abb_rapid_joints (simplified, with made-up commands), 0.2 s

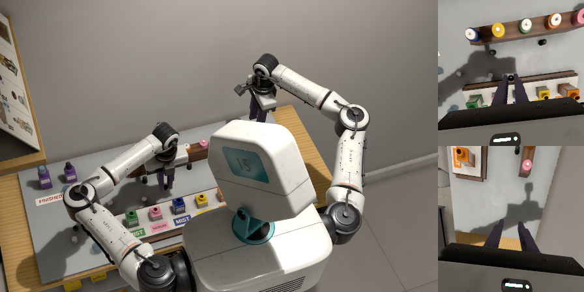R joints 97 35 -94 70 -85 93 -55, 569 -249 159, 0 0 -100, 100 0 0, 40. L joints 82 26 -85 93 -98 92 67, 473 90 80, 1 0 -100, 0 -100 0, 16. Torso joints 346. Base. Camera -544 404 1728, 54 -26 -80, -35 -94 7
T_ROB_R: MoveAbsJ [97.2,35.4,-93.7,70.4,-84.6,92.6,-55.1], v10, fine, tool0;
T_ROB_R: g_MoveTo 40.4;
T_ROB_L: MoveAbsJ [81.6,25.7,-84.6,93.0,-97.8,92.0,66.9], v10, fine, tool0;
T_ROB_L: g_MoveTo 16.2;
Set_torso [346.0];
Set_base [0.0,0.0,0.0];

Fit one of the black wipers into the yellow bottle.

T_ROB_L: MoveAbsJ [83.5,21.2,-83.4,96.3,-95.7,95.0,74.6], v300, fine, tool0;
T_ROB_L: g_MoveTo 9.3;
Set_base [0.0,0.2,0.0];
